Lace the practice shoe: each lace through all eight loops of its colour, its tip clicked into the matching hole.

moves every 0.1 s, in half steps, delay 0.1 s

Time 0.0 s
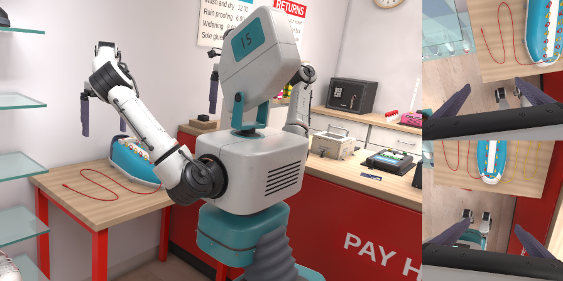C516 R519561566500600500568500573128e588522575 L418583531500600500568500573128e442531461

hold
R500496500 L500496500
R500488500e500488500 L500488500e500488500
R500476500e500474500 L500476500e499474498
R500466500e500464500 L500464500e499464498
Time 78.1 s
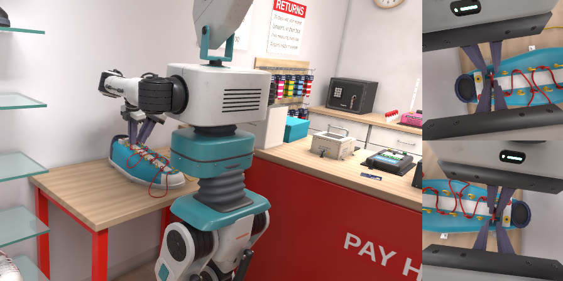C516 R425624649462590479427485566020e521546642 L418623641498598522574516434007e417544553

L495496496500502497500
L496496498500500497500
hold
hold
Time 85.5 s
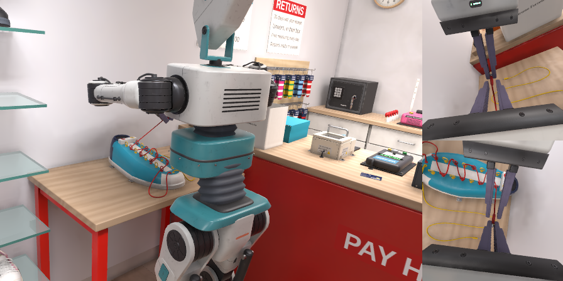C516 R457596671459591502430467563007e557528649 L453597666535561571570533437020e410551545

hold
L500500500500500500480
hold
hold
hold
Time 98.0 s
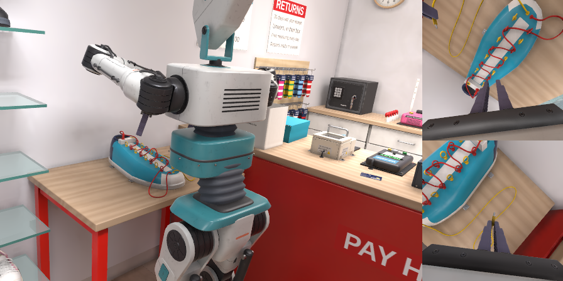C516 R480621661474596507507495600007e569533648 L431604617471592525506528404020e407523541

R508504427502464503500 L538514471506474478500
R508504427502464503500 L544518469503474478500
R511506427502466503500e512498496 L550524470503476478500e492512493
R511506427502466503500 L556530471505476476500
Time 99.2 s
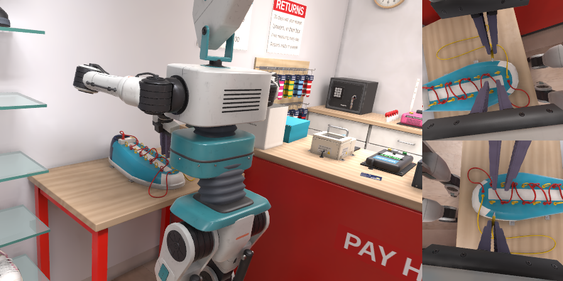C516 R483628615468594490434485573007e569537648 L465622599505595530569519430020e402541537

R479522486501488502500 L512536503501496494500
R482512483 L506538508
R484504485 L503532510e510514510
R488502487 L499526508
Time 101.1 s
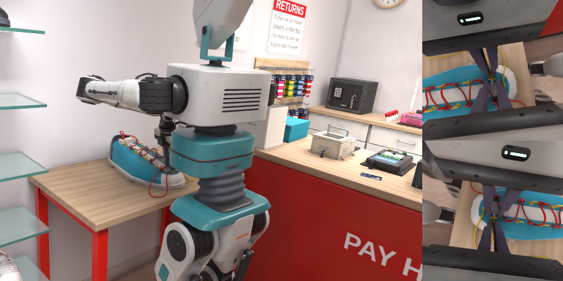C516 R474634607468594487427484566007e555540650 L469633600508595531573516434020e403549539

R499500498
hold
L500500500500500500480
hold
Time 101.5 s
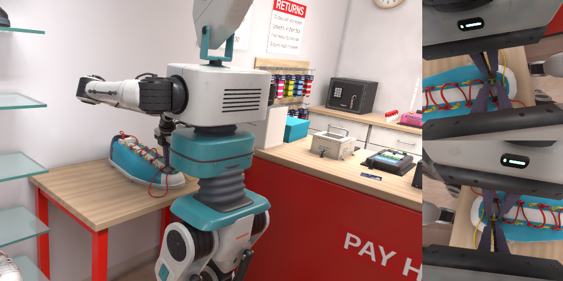C516 R474634606468594487427484566007e554540650 L469633600508595531573516434020e403549539

hold
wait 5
R500500500500500500513
hold
hold
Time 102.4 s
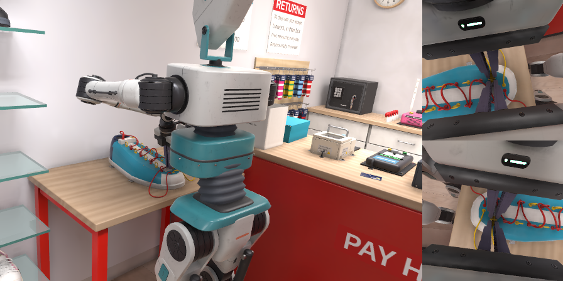C516 R474634606468594487427484566007e554540650 L469633600508595531573516434007e403549539

hold
hold
hold
R500494500 L496500498
R502484499502500499500 L490498490
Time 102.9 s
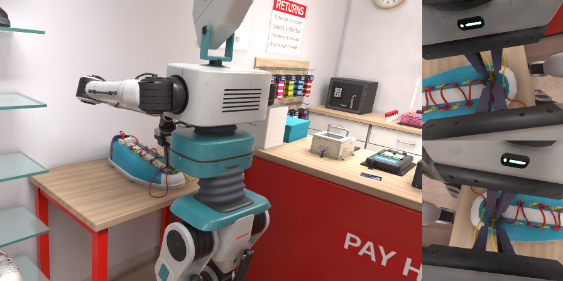C516 R474634606468594487427484566020e554540650 L469633600508595531573516434007e403549539

R502476496503500498500 L484496482
R501470492 L479496478
R492474486502500499500 L482490479503500498500
R479482476503500498500 L488480481508502491500
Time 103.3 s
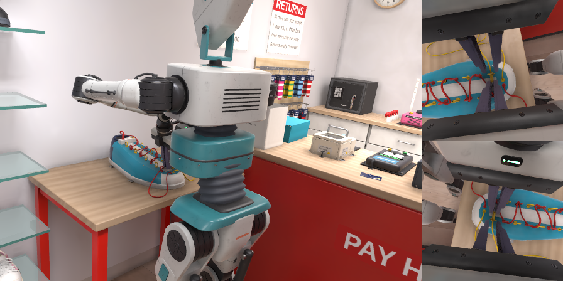C516 R474629605469594489427484566020e554537650 L465633597508595531573516434007e400548535

R474494469 L492476486512504489500
R474502472502500499500e449494495 L493480488513504488500
R483506480502500499500e458498494 L496486491512502489500
hold
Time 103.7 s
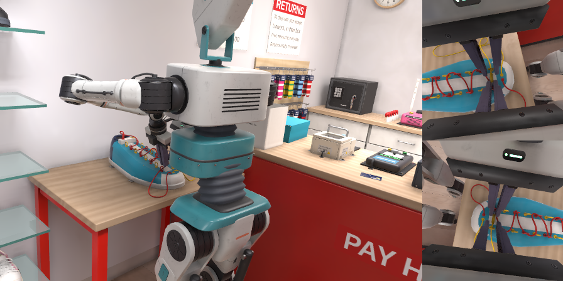C516 R469627599471595490426484566020e544536649 L463628593516591539573516433007e394548524

hold
hold
R500500500500500500480
hold
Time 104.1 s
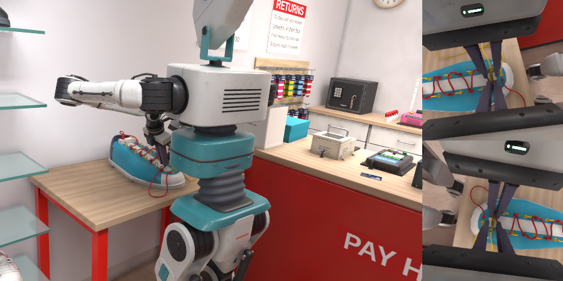C516 R468627598471595491426484566020e542536649 L463627593518589541573516434007e393548521

hold
hold
hold
hold
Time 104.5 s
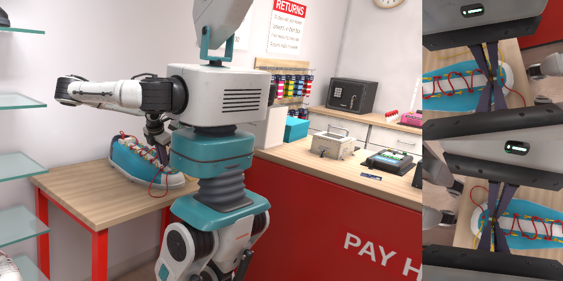C516 R468627598471595491426484566008e542536649 L463627593518589541573516434007e393548521

hold
hold
L500500500500500500513
hold
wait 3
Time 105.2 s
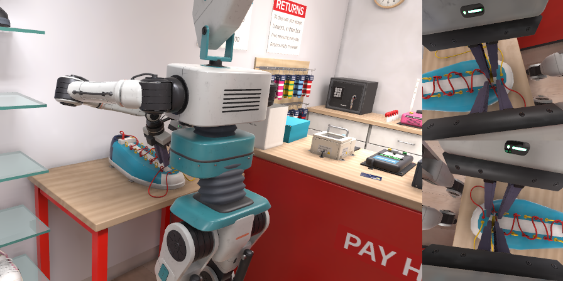C516 R468627598471595491426484566007e542536649 L463627593518589541573516434020e393548521

hold
R493498510 L487498502
R482496526502502499500 L464496505
R474500532503502498500 L451498504
R471510532505500496500 L452502506
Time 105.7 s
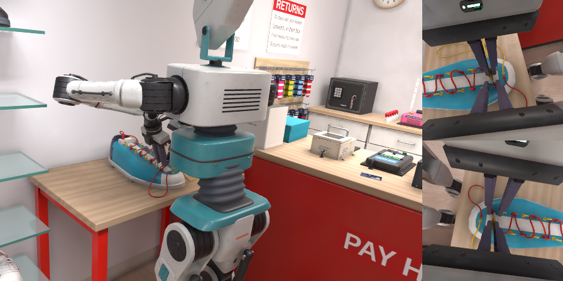C516 R466627601471595491427484566007e542535649 L459627593518590541573516434020e392547519

R477516522505500496500 L466510508e494492485
R487518512503500498500 L482520509
R494518502503502498500 L494524505
R494512495503502498500 L500520503
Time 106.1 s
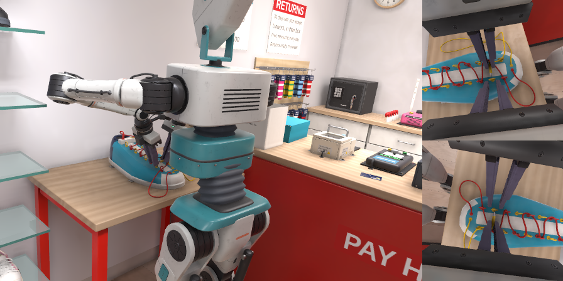C516 R461630606474596494426484566007e537536648 L452629595518589541573516434020e390546515

R492504493503500498500 L500514503
R491500492503500498500
R492500493
R496500495502500499500
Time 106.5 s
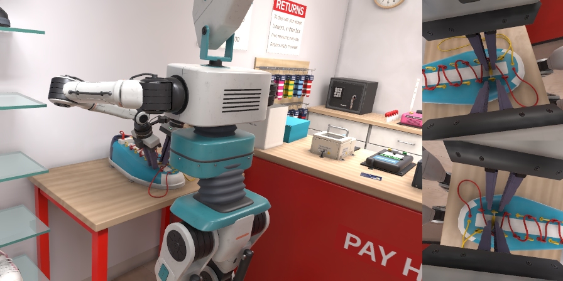C516 R460631605476597497426484566007e533537647 L451633595518589541573516434020e391548516

hold
R500500500
hold
L501502502
hold
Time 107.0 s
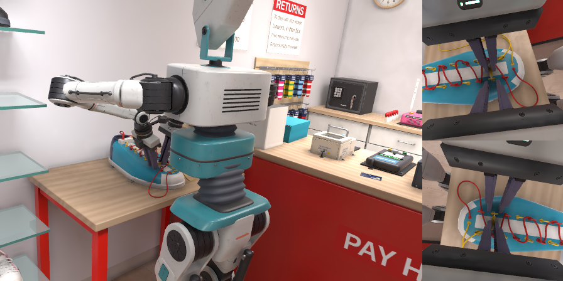C516 R459631604476597497426484566007e531537646 L451632595518589541573516434020e391548516

R499502498
R495502494
R491500492
R491500492
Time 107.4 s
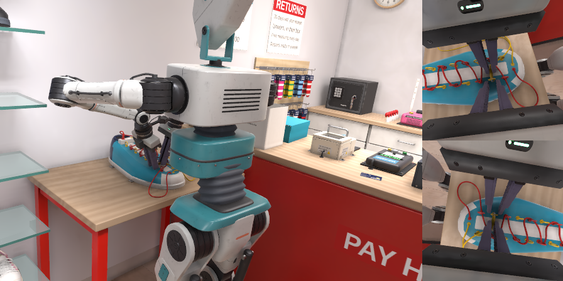C516 R459632603476597497426484566007e531537646 L452633596518589541573516434020e391548516

R492502493
R492502493
R493500490
R495500494
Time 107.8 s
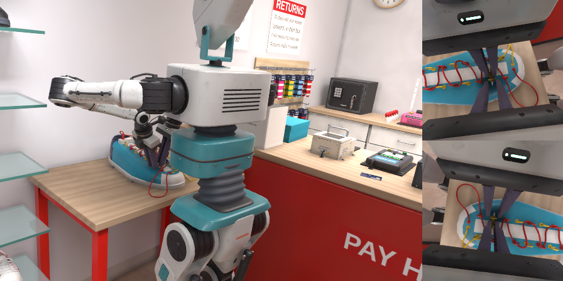C516 R457632601476597498426484566007e528538645 L452633596518589541573516434020e391548516

hold
hold
R500500500 L500500500500500500480
hold
hold
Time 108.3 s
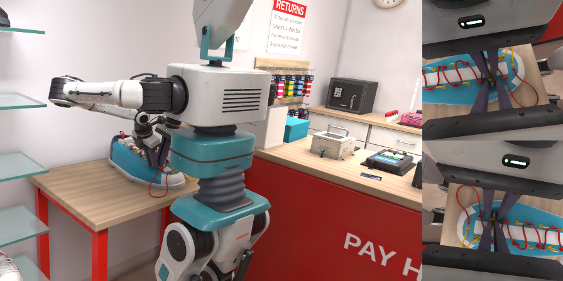C516 R456632601476597497426484566007e527538645 L452633596518589541573516434020e391548516

hold
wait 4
R500500500500500500513
hold
hold
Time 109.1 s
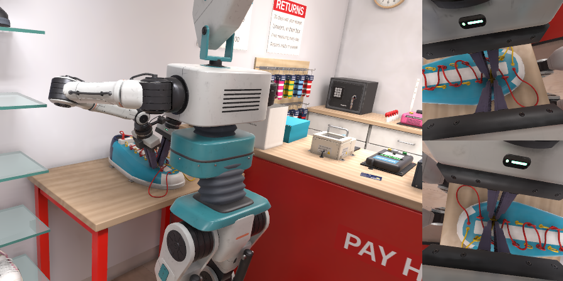C516 R456632601476597498426484566007e527538645 L451633596518589541573516434007e391548516

hold
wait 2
R500498500 L498500497
R502488499498500501500 L493500490
R502476496495500504500e516484505 L485500484
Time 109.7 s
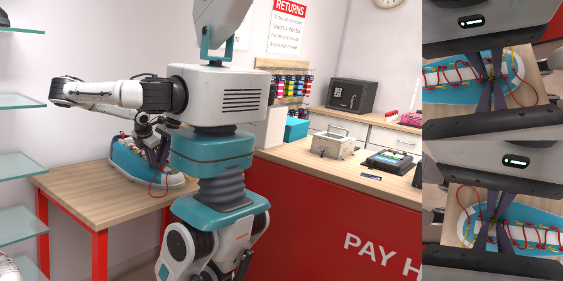C516 R456632601476597497426484566020e527538645 L451633595518589541573516434007e391548516

R501470494495500504500 L480498480
R494472489497498502500 L480492477498500501500
R480482473495498504500 L484476475495500504500
R470494463495500504500 L486466475492498506500
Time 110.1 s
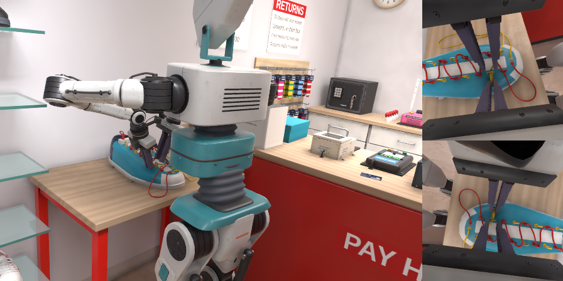C516 R456626599474596494426484566020e530534646 L448632591518590541573516434007e389547510

R472504466495500504500 L490470483493498508500
R479506478 L493482488493500508500
R487502490 L498494494495500504500
R496500495498498501500
